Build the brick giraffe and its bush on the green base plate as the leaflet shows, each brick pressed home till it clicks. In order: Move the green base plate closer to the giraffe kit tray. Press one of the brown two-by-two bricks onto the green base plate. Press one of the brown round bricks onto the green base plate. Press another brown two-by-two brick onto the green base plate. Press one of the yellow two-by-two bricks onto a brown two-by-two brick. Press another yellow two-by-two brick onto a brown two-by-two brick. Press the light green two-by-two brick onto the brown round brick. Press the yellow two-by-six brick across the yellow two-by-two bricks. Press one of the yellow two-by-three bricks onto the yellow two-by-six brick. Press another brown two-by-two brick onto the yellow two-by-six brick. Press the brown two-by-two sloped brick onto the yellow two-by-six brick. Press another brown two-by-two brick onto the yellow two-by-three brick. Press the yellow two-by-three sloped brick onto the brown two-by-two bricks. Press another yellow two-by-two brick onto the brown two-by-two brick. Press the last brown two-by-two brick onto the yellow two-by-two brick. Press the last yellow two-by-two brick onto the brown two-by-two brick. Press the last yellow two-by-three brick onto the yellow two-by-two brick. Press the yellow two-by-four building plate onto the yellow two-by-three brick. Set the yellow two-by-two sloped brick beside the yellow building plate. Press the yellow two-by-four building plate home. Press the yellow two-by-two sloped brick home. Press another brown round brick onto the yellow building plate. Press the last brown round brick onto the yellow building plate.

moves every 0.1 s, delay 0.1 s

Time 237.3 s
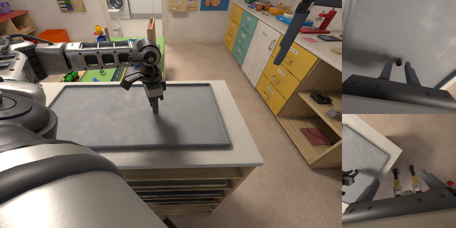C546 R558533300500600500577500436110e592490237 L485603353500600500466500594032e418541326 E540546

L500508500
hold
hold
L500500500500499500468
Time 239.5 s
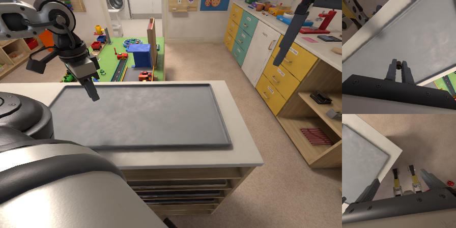C546 R558533300500600500577500436110e592490237 L439576338500600500429500571014e391517287 E540546

L452479486500487500500e494494454
L452479486500487501500e497497460
L452479486500487501500
L452479486500487501500
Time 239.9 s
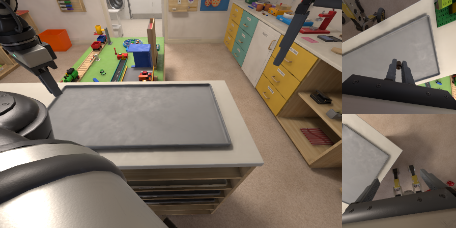C546 R559533300500600500577500436110e592490237 L417566332500600500417500555014e389514267 E540546

L452479486500487500500
L451480486499487500500
L451481486499487500500
L451482486500487501500e502502487
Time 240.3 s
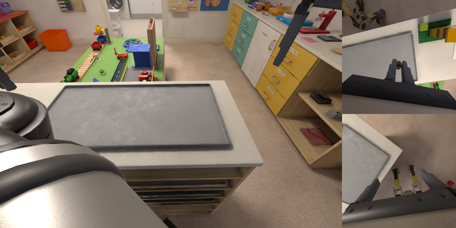C546 R559533300500600500577500436110e592490237 L396557325501600500407501537014e390511255 E540546

L451484485500487501500e499510492
L450487485500487501500e498511496
L449490485500487501500e499505498
L449495485500487501500e499500502
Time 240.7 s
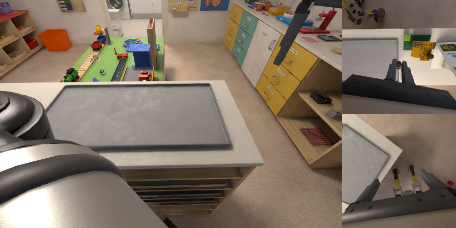C546 R559533300500600500577500436110e592490237 L374550318501600500402501518014e390514251 E540546

L451499486499488501500e499499505
L460505489499490501500
L472509493500493501500
L485508497
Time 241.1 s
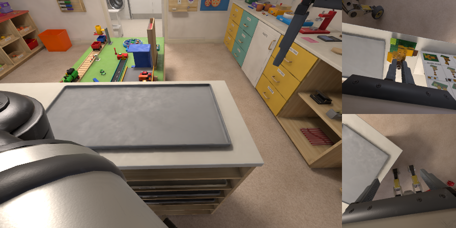C546 R558533300500600500577500436110e592490237 L355551312501600500400501501014e390514252 E540546

L495505499
hold
L501501501
hold
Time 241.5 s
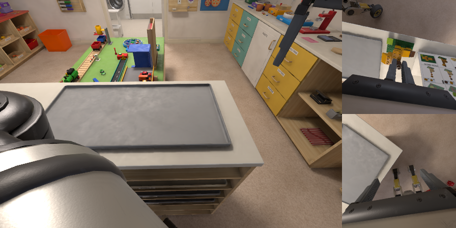C546 R559533300500600500577500436110e592490237 L353553312500600500400500500014e390515252 E540546

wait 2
L500503500
L499505499
L499507499
L500508500
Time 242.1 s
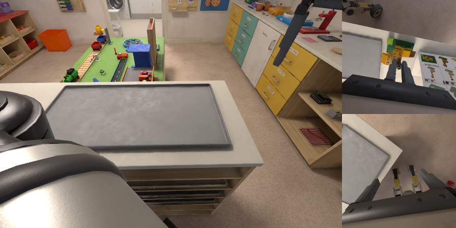C546 R559533300500600500577500436110e592490237 L353554312500600500400500500014e390516252 E540546

L500508500
L500507500
L500506501
L500506501
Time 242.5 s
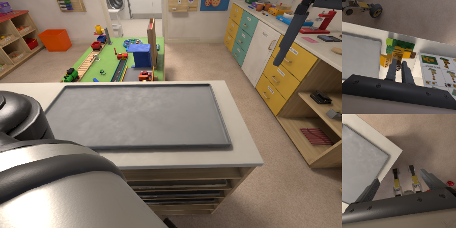C546 R558533300500600500577500436110e592490237 L353558312500600500400500500014e389517251 E540546

L500505501
L500504500
L500503500
L500504500
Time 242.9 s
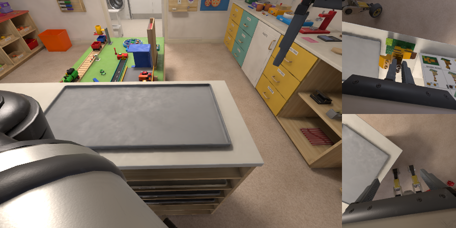C546 R558533300500600500577500436110e592490237 L353560312500600500400500500014e389518251 E540546

L500505500
L500507500
hold
hold
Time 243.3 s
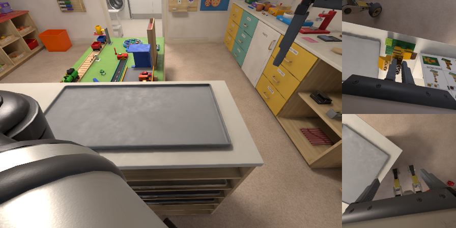C546 R558533300500600500577500436110e592490237 L352561312500600500400500500014e389519251 E540546

L500503501499500499500
L500500501
hold
L500500500
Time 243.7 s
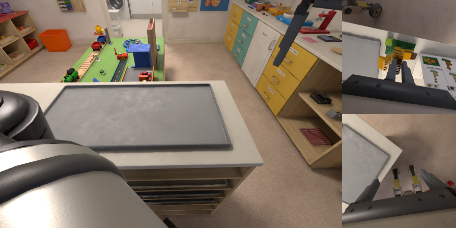C546 R558533300500600500577500436110e592490237 L353561312500600500400500500014e389519252 E540546

hold
hold
L500500500500500500510
L500500500500500500508
hold
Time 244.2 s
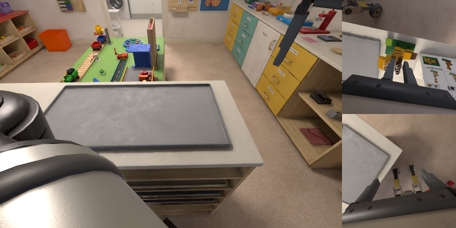C546 R559533300500600500577500436110e592490237 L353561312500600500400500500024e389519252 E540546

hold
L500494500
L500482500
L500475500500500500540
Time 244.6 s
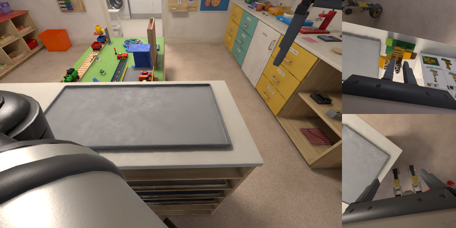C546 R559533300500600500577500436110e592490237 L353559312500600500400500500022e389518252 E540546

L501475500500500500540
L500482500500500500540
L500492500500500500540
L500499500500500500530
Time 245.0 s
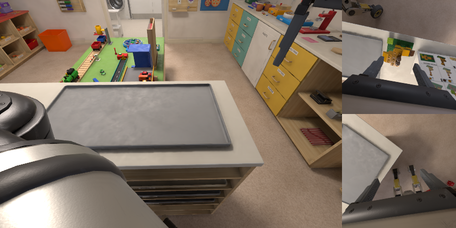C546 R558533300500600500577500436110e592490237 L353550312500600500400500500094e390513253 E540546

hold
hold
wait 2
L509494502
L521488504e501498497
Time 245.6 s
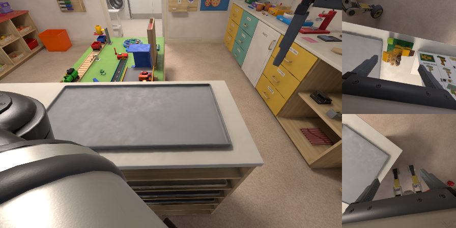C546 R559533300500600500577500436110e592490237 L353550312500600500400500500109e390513253 E540546

L533486506e502499494
L541488508e501501494
L546492508e499505497
L548495509e499504499
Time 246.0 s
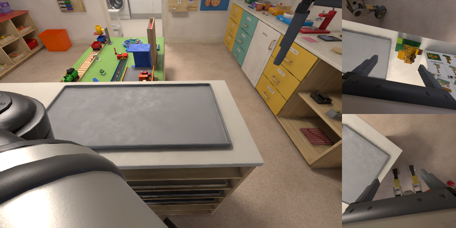C546 R558533300500600500577500436110e592490237 L368544315500600500400500500109e391512251 E540546

L546497509
L543497508
L535498506
L525499505
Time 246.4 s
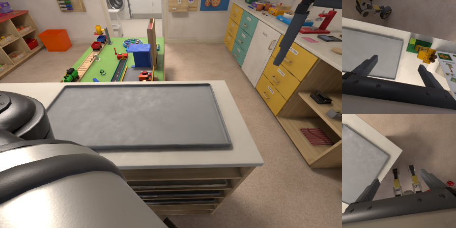C546 R558533300500600500577500436110e592490237 L388542319499600500400499500109e391512251 E540546

L513500503
hold
hold
hold
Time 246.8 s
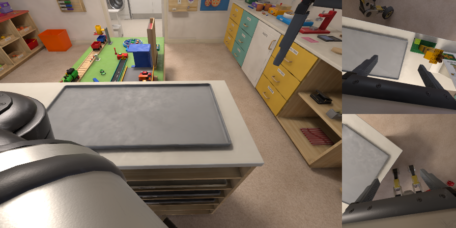C546 R558533300500600500577500436110e592490237 L393542320500600500400500500109e391511252 E540546

hold
hold
hold
hold
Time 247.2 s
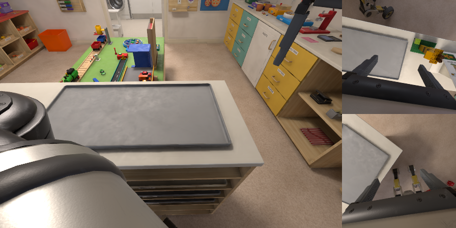C546 R559533300500600500577500436110e592490237 L393542320500600500400500500109e391512252 E540546

hold
hold
hold
hold
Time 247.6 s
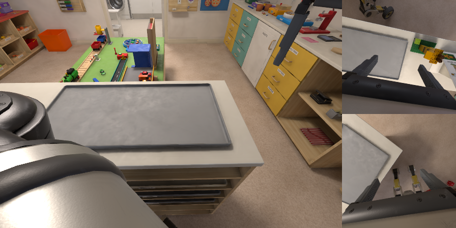C546 R559533300500600500577500436110e592490237 L393542320500600500400500500109e391512252 E540546

done
